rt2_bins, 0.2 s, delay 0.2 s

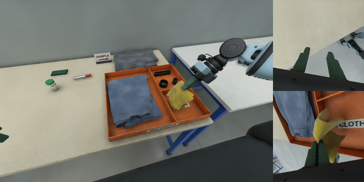R 454 -322 161, 1 59 -81, -2 -81 -59, 4. L 395 361 192, 6 -6 -100, -71 -71 0, 40. Base. Head -14 48. Camera 177 -19 520, 65 -16 -74, -24 -97 0

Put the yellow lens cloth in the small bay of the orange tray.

0 128 127 124 128 128 128 242 128 128 128 128 128 128 161 128 128 128 128 128
